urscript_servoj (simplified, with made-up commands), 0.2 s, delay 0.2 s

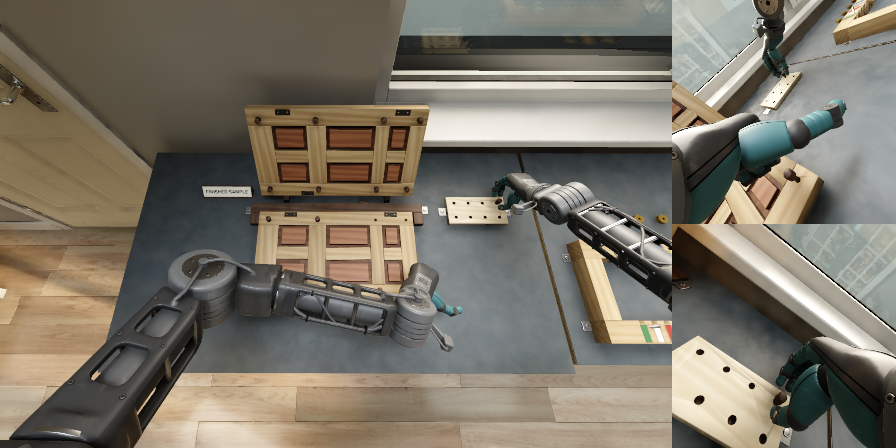R joints 53 63 -84 74 61 -24 28, 582 -474 38, 0 0 -100, 100 0 0, 27, tips 15 26 124, 24 67 125, 6 68 125, -10 40 66. L joints 51 -1 -102 94 14 -73 77, 325 -200 63, 1 0 -100, -85 53 -1, 0, tips 109 -41 66, 20 -42 64, 6 -41 64, -10 -38 58. Torso joints 427. Base. Head 0 69. Camera 216 0 786, 36 0 -93, 0 -100 0
right: servoj([0.9198, 1.1068, -1.4698, 1.2989, 1.0707, -0.4173, 0.4868])
right: rq_move(184)
right: set_thumb([0.015, 0.026, 0.124])
right: set_index([0.024, 0.067, 0.125])
right: set_middle([0.006, 0.068, 0.125])
right: set_ring([-0.010, 0.040, 0.066])
left: servoj([0.8922, -0.0131, -1.7750, 1.6465, 0.2376, -1.2765, 1.3393])
left: rq_move(255)
left: set_thumb([0.109, -0.041, 0.066])
left: set_index([0.020, -0.042, 0.064])
left: set_middle([0.006, -0.041, 0.064])
left: set_ring([-0.010, -0.038, 0.058])
set_torso([0.427])
set_base([0.000, 0.000, 0.0000])
set_head([-0.0008, 1.1995])

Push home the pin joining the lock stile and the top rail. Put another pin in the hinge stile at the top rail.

right: rq_move(206)
right: set_thumb([0.015, 0.030, 0.124])
right: set_index([0.024, 0.062, 0.125])
right: set_middle([0.006, 0.064, 0.125])
left: servoj([0.8536, -0.0136, -1.8049, 1.6484, 0.1892, -1.2816, 1.3686])
left: set_index([0.020, -0.041, 0.064])
left: set_middle([0.006, -0.040, 0.064])
set_base([0.000, 0.000, 0.0004])
set_head([0.0005, 1.1995])
